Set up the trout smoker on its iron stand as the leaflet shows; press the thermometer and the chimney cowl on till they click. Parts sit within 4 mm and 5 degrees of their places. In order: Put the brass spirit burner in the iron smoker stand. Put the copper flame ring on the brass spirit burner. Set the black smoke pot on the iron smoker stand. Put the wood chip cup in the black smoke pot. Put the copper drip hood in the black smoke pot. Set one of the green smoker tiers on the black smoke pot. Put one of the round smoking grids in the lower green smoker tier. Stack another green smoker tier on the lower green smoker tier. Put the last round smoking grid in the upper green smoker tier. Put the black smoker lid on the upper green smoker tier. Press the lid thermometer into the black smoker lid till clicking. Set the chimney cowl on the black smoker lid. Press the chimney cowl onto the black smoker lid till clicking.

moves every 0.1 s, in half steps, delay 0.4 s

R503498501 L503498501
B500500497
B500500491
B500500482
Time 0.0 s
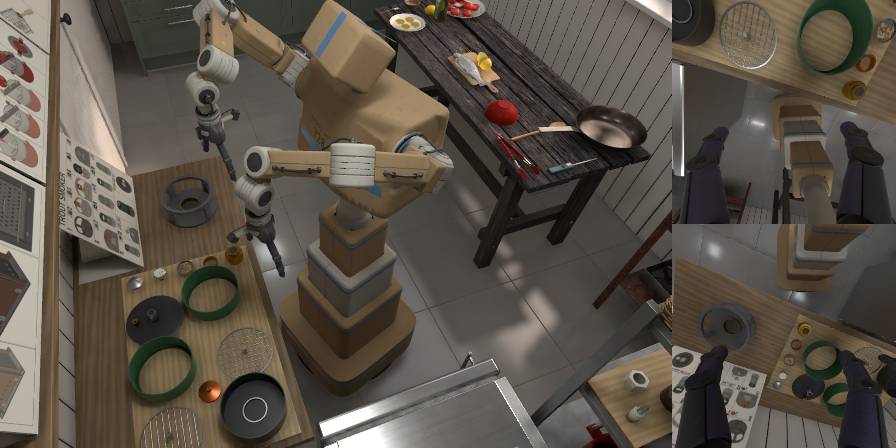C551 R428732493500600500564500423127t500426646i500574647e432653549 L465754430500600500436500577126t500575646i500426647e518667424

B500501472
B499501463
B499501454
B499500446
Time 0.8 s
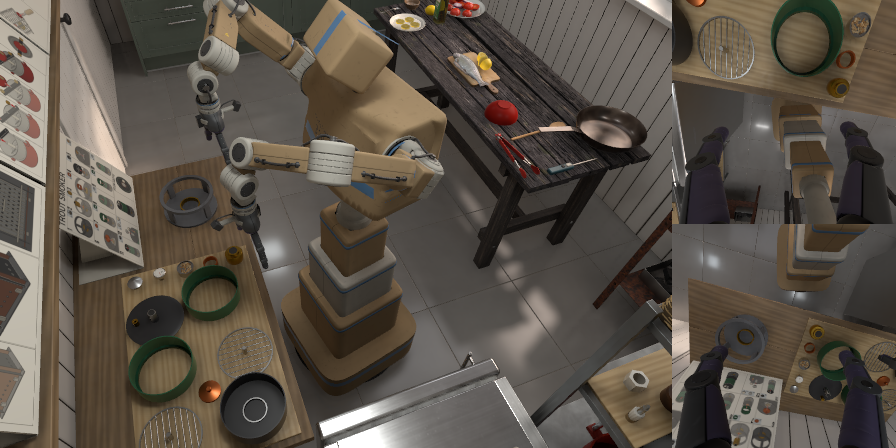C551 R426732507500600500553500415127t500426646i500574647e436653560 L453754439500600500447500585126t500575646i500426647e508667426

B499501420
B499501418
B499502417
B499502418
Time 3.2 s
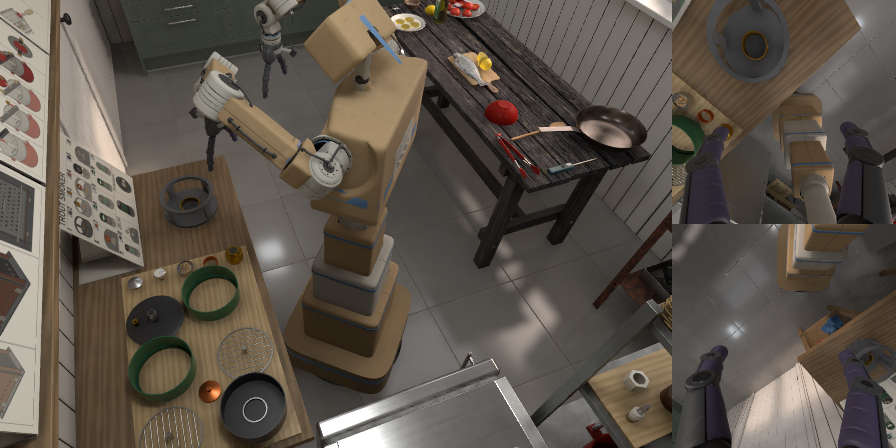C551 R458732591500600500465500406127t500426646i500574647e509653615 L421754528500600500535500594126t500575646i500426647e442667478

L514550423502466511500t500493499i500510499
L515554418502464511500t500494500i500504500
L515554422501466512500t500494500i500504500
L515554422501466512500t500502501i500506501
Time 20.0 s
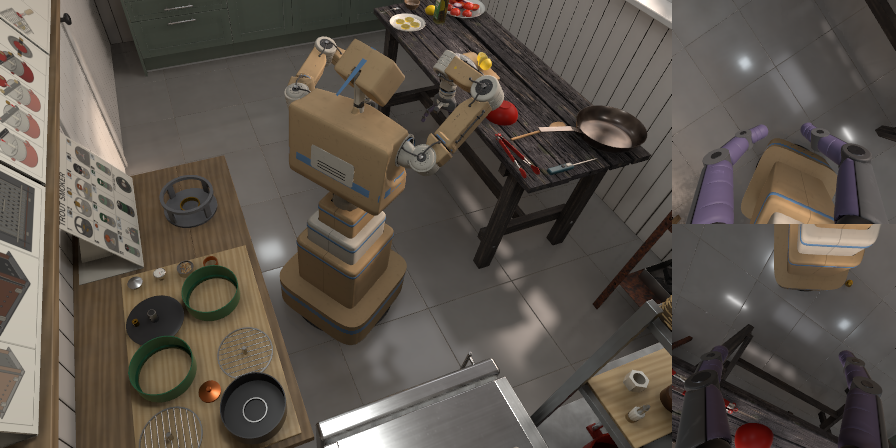C551 R613805629500600500420500560127t500426646i500574647e632732579 L544857707505596529598500483038t500528646i500474647e495768699

R498536497e503540505 L499534498e503546505
R498538497e504542507 L499538498e503548505
R499538498e504542507 L499538498e503548505
R499534498e502540506 L499534498e502546506
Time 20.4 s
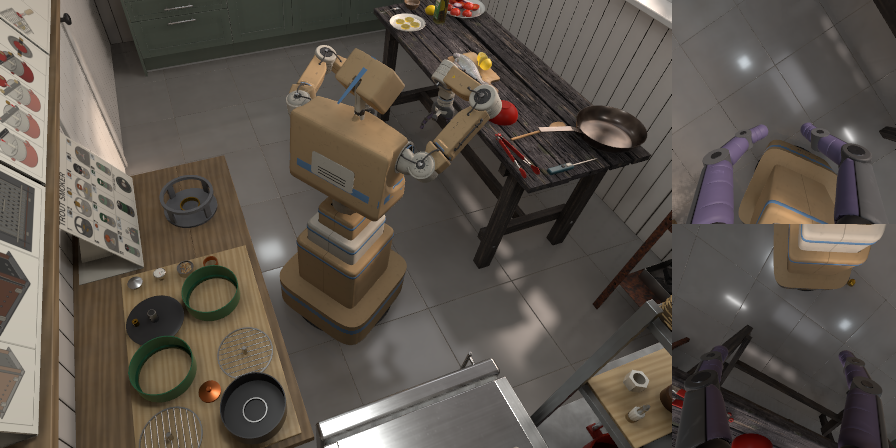C551 R613814629500600500420500560127t500426646i500574647e633741579 L544865707505596529598500483038t500528646i500474647e495778700

R498534497e502540506 L499532498e502546506
R498532497e502540506 L499532498e502546506
R499528498e501536504 L500526500e502542506
R499520498e501528504 L499518498e503532505
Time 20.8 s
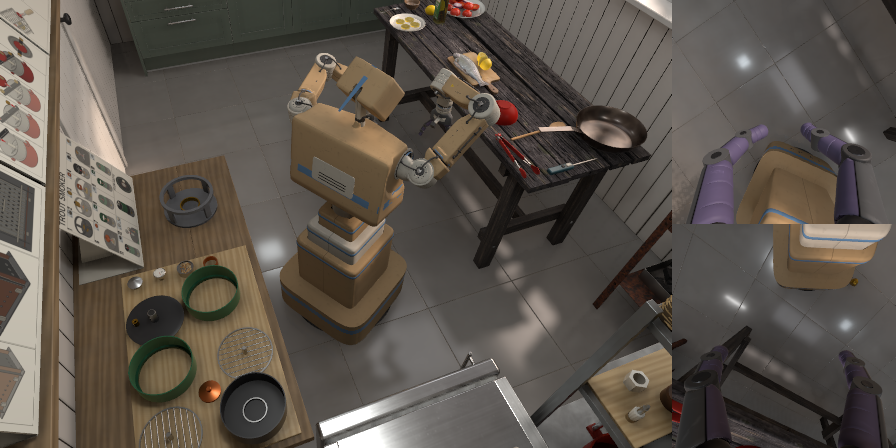C551 R613822629500600500420500560127t500426646i500574647e634749579 L544874707505596529598500483038t500528646i500474647e495787702

R498514497e501518504 L499512498
Re501510504 L499506498
hold
hold
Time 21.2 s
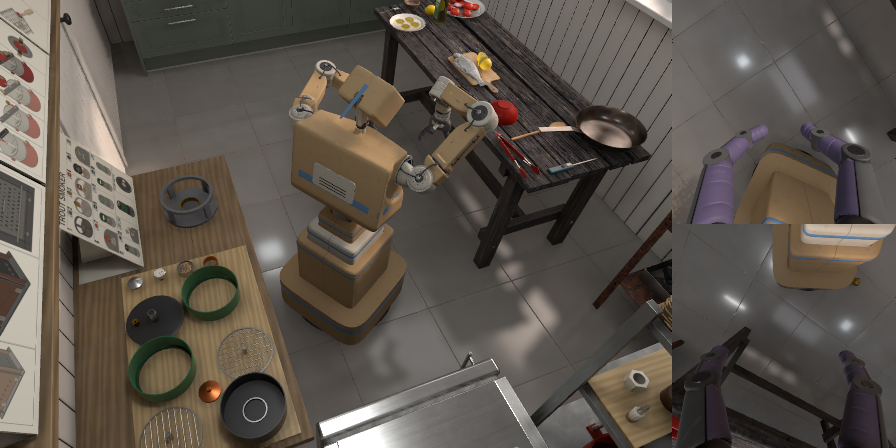C551 R613830629500600500420500560127t500426646i500574647e634757580 L544881707505596529598500483038t500528646i500474647e495796703

hold
R499504498 L499504498
R499514498e502516506 L499514498e504514502
R500524500e504530507 L498524497e505526504
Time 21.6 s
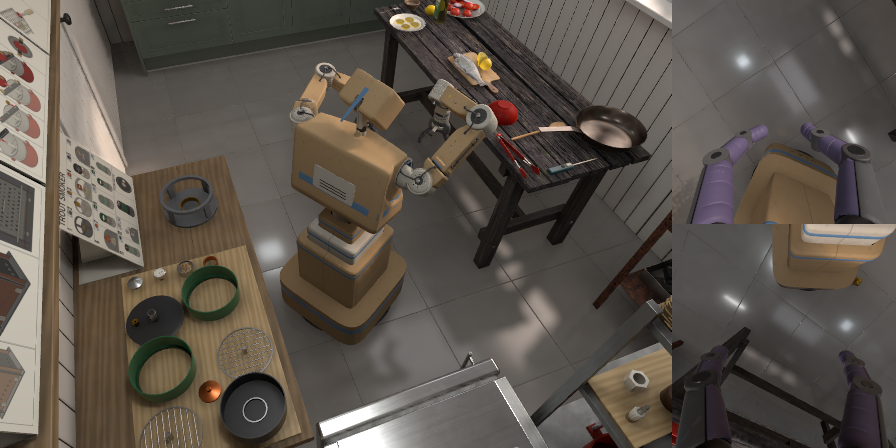C551 R613831629500600500420500560127t500426646i500574647e635759580 L544882707505596529598500483038t500528646i500474647e495799704

R502534499e504540507 L498534497e506538506
R499542498e507544507 L500540500e506544506
R498550497498500501500e509550510 L499550498e507548507
R499552498e511552509 L499552498e507550507
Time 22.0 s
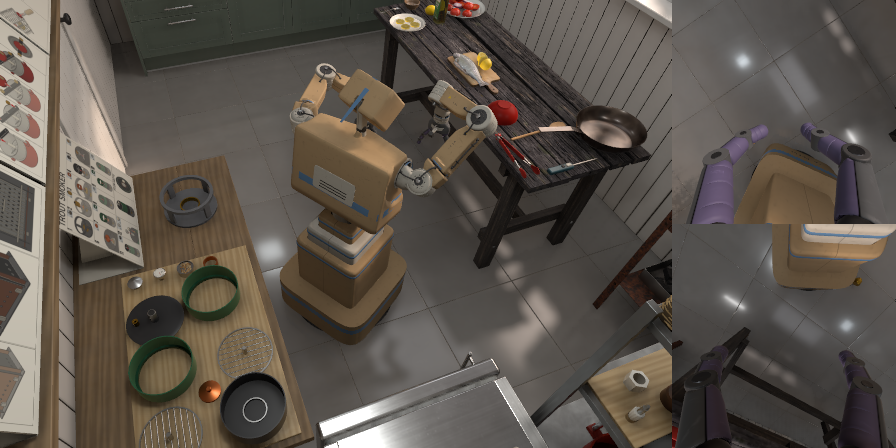C551 R613834629500600500420500560127t500426646i500574647e635760580 L544885707505596529598500483038t500528646i500474647e495800704

R500544500e508548509 L499544498e507546507
R499540498e507544507 L499540498e507542507
R498540497e507544507 L499540498498500501500e507542507
R499542498e507546507 L499540498e507542507
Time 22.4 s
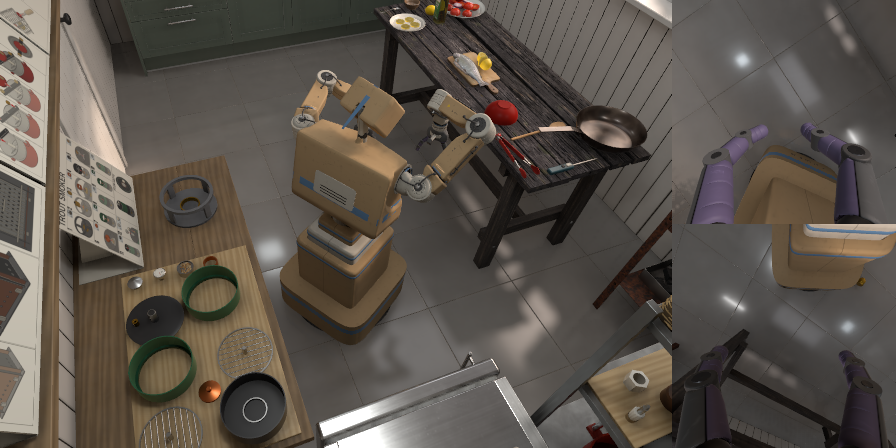C551 R613844629499600499420500560127t500426646i500574647e637769581 L544895707505596529598500483038t500528646i500474647e496809705

R499544498e508548509 L499542498e506546508
R499540498e508546509 L499542498e507544507
R499538498e507544507 L499538498e507540507
R499540498e507546507 L499538498e507542507
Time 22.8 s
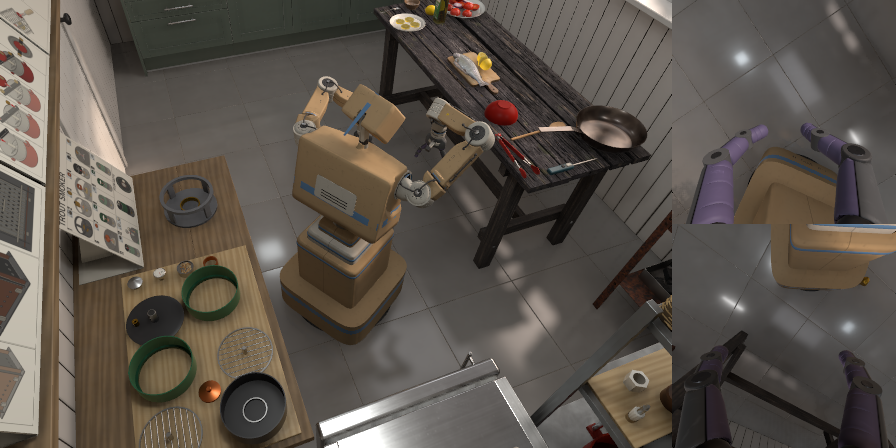C551 R613854629499600499420500560127t500426646i500574647e638779582 L544905707504596528598501483038t500528646i500474647e497818707

R499544498e508548509 L499544498e508546509
R499544498e509548510 L499544498e508546509
R499540498e508544509 L499538498e507540507
R499538498e508544509 L499536498e507540507
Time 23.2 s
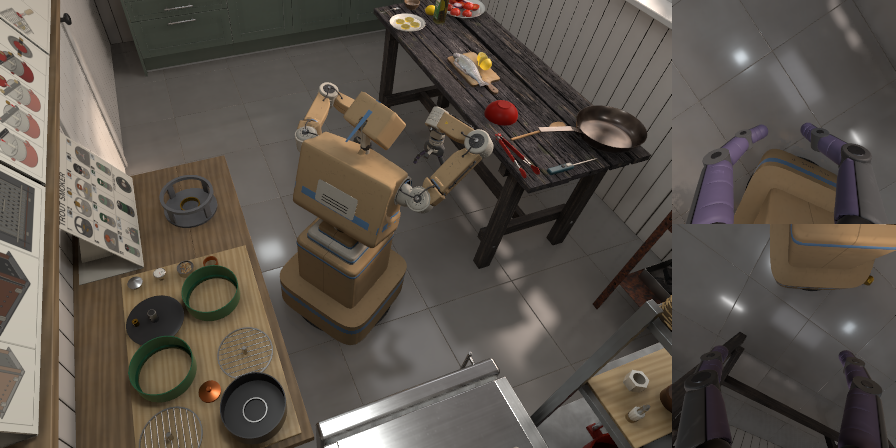C551 R613863629499600499420500560127t500426646i500574647e640788583 L544914707504596528598501483038t500528646i500474647e498827708

R499536498e507544507 L499536498e507540507
R499536498e507544507 L500536500e508540509
R498540497e510548508 L499540498e508544509
R498540497e508548509 L499540498502500499500e508544509
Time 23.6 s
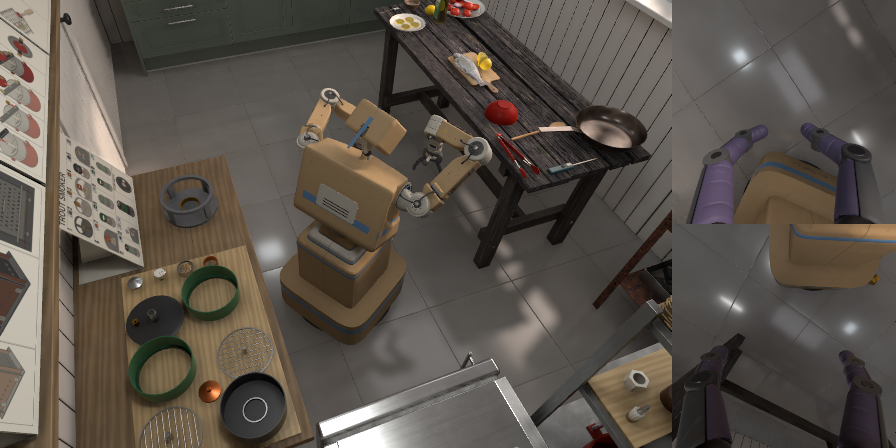C551 R613872629499600499420500560127t500426646i500574647e642798584 L544924707504596528598501483038t500528646i500474647e500835710

R499530498502500499500e506540506 L500530500e507536507
R499522498e503532505 L500520500e506528506
R497512499e502520503 L500508500
R499502498
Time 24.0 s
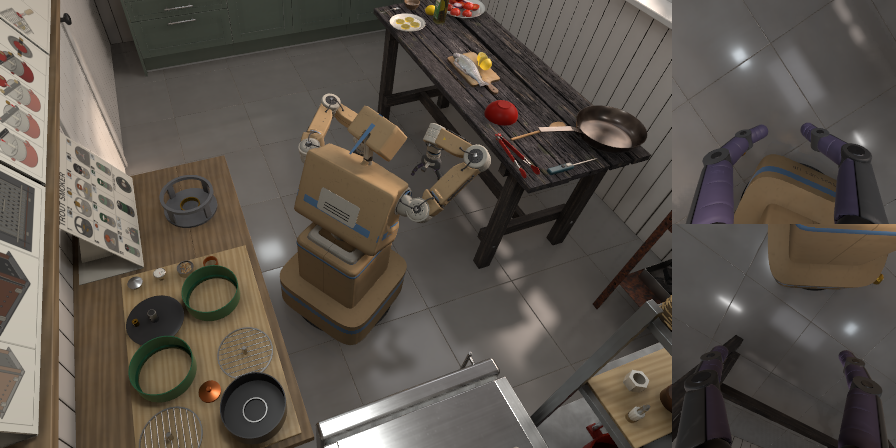C551 R613881629499600499420500560127t500426646i500574647e644807585 L544933707504596528598501483038t500528646i500474647e501844712

R498498497
hold
hold
hold
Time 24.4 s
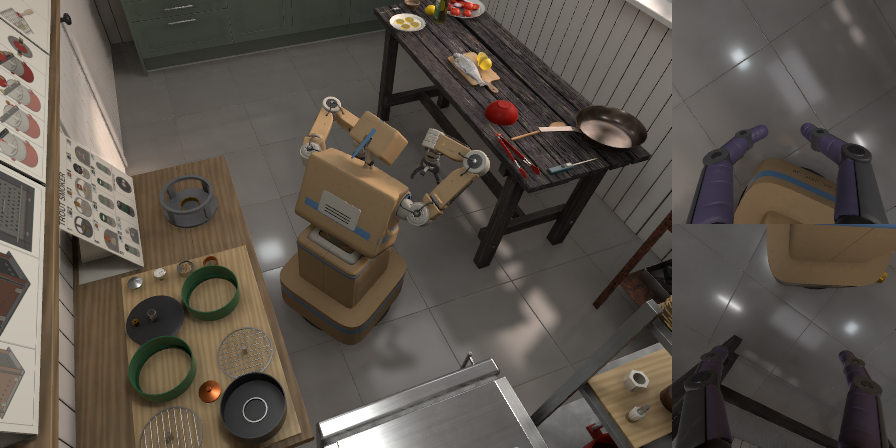C551 R613885629500600500420500560127t500426646i500574647e644814585 L544936707505596529598500483038t500528646i500474647e502849713

L477514491497496499500t500509500i500490500e489496502
L453530484494494499500t500521500i500478500e482494502
L432544478493490500500t500529500i500470500e475492505
L417556474488488501500e461512510
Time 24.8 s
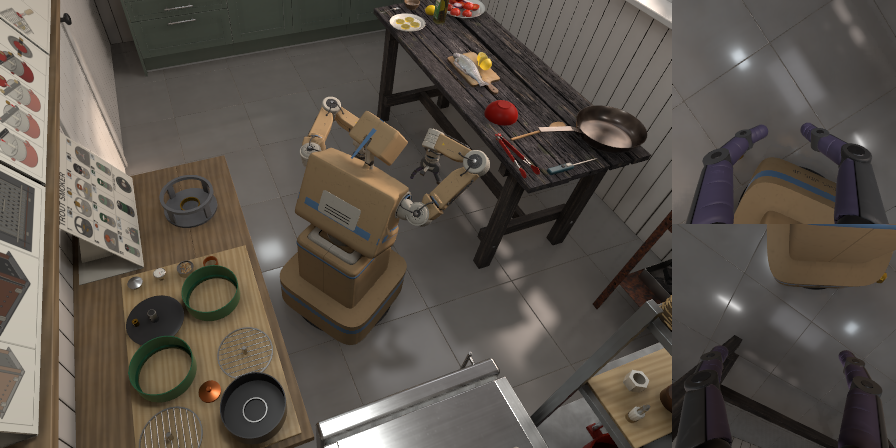C551 R613885629500600500420500560127t500426646i500574647e644813585 L544936707505596529598500483038t500528646i500474647e502849713

L411558471488486501500e446534517
L408562470488486501500e433558519
L408560470488488501500e419562516
L408560470488488501500
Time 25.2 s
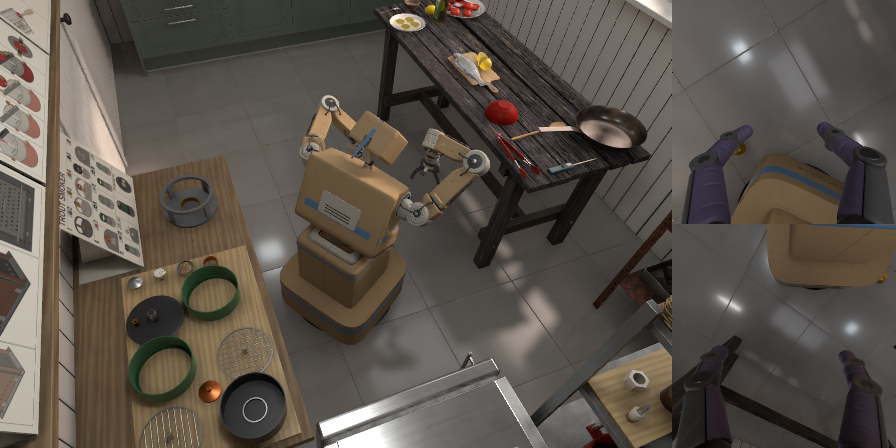C551 R613885629500600500420500560127t500426646i500574647e644814585 L534944704504597526599499488085t500552647i500450647e499848714

L412558470487486499500e396566495
L411560471487486499500e380570479
L411560471488488501500e371564466
L411560471488488501500e375548454
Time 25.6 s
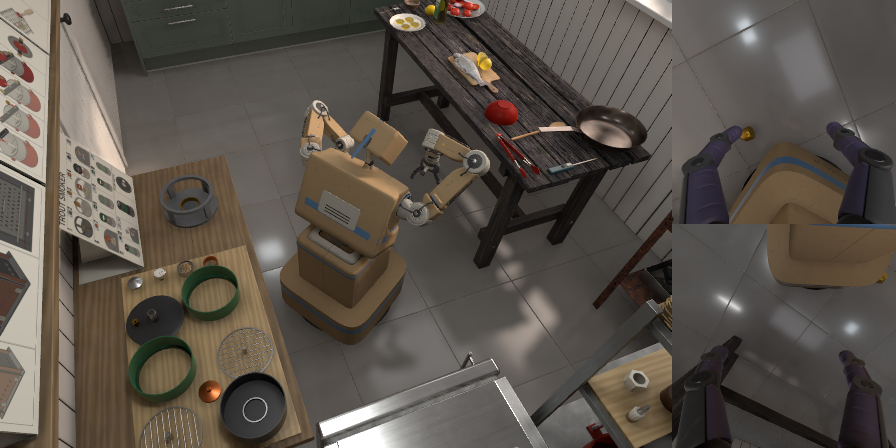C551 R613885629500600500420500560127t500426646i500574647e644814585 L514957697502599517600499498099t500558646i500442647e485857717

L412560470490488499500
L418562468490488499500
L432570464492490498500
L448580458494492499500e470540470
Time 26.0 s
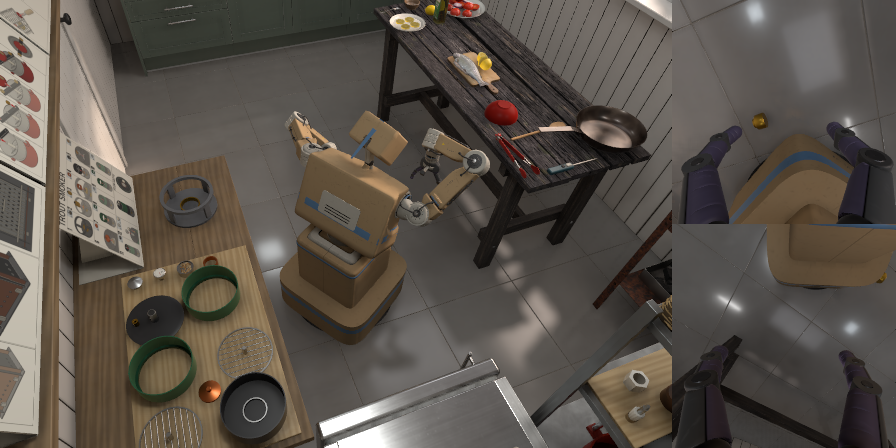C551 R613885629500600500420500560127t500426646i500574647e644814585 L495971690500600508600499508100t500558646i500442647e461871713

L468586452
L484590448
L496574455
L500554464
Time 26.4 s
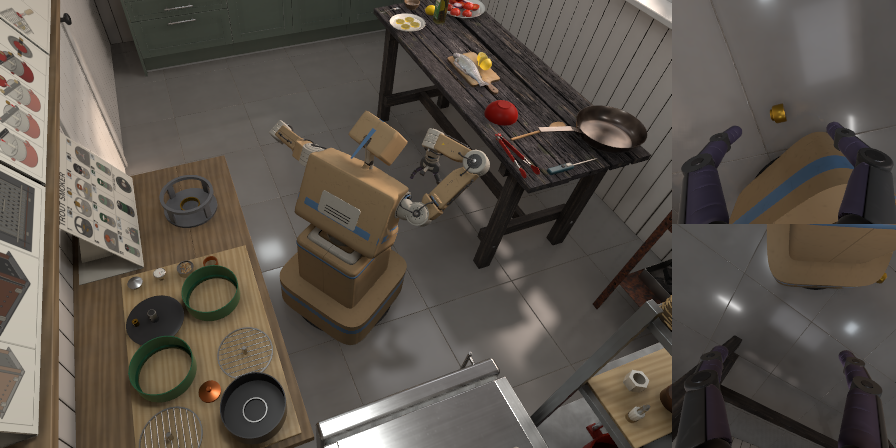C551 R613885629500600500420500560127t500426646i500574647e644814585 L479986683499600501599501516100t500558646i500442647e443877703

L501526480
L503506493499500498500
L502498499
hold
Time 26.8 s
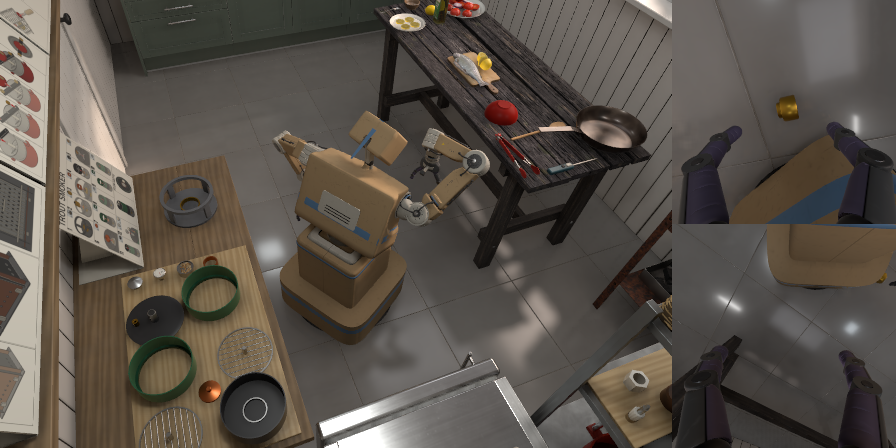C551 R613885629500600500420500560127t500426646i500574647e644814585 L475999673499600501599501517100t500558646i500442647e445890700

hold
hold
hold
L501498502
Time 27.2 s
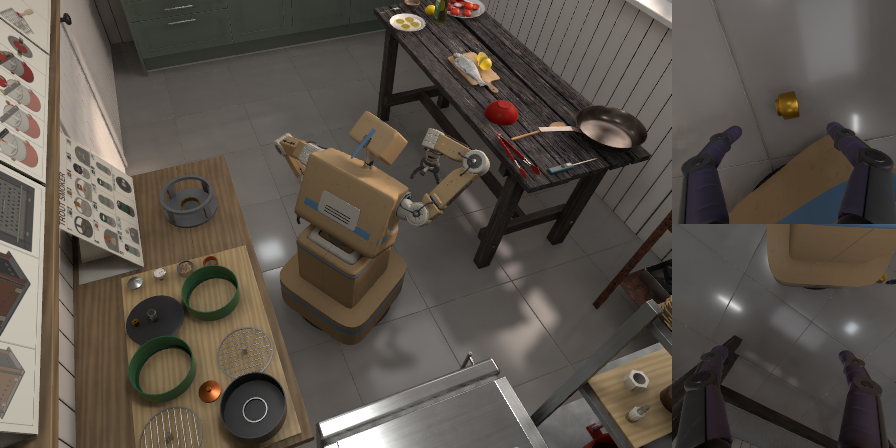C551 R613885629500600500420500560127t500426646i500574647e644814585 L476999672500600500599500517100t500558646i500442647e447893699

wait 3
L500500500498492497500
L500502500497482492500
L498506501495474489500
L499508498494468487500
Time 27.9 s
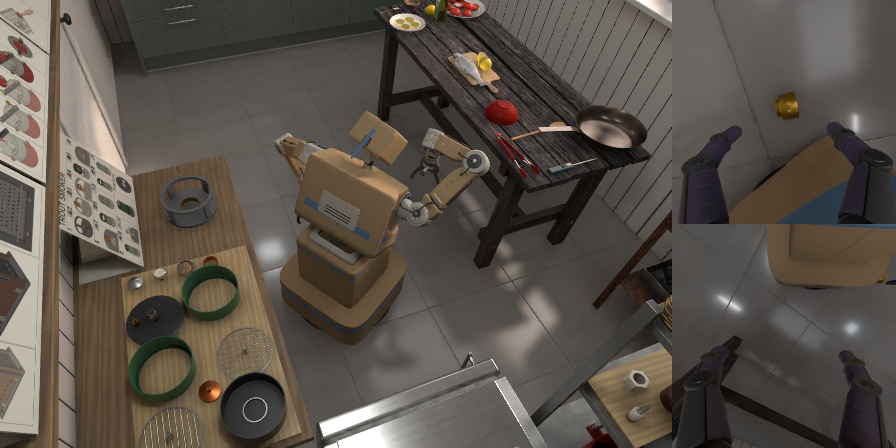C551 R613885629500600500420500560127t500426646i500574647e644814585 L476999672500600500599500517100t500558646i500442647e447893699

L499510498491464487500
L499508498491464487500
L500508500493466486500
L500510500493466486500
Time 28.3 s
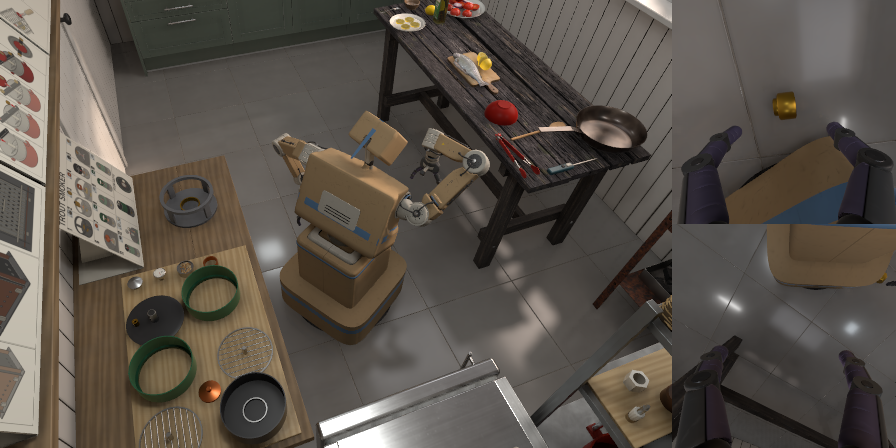C551 R613885629500600500420500560127t500426646i500574647e644814585 L476999672506600497595495531100t500558646i500442647e445893698

L497510499493466486500
L497508499494466487500
L500508500494466487500
L502510499493464486500
